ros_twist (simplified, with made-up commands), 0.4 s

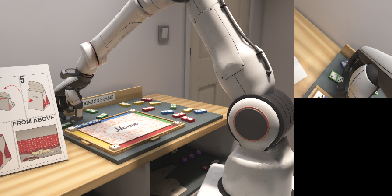R 731 -174 32, 1 0 -100, 97 -24 1, 16, tips 24 40 155, 24 93 156, 9 62 105, -14 57 93, -31 56 84. Base. Camera 50 648 372, 39 -89 -24, -92 -40 -2

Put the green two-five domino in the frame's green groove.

twist: {linear: {x: -0.002, y: -0.003, z: -0.026}, angular: {x: 0.01, y: 0.02, z: 0.00}}
gripper: {position: 0.008}
thumb: {thumb_x: 0.001, thumb_y: 0.013, thumb_z: 0.000}
index: {index_x: 0.001, index_y: -0.018, index_z: 0.001}
middle: {middle_x: 0.000, middle_y: 0.000, middle_z: 0.000}
ring: {ring_x: 0.000, ring_y: 0.000, ring_z: 0.000}
little: {little_x: 0.000, little_y: 0.000, little_z: 0.000}
cmd_vel: {linear: {x: 0.000, y: 0.000}, angular: {z: 0.000}}
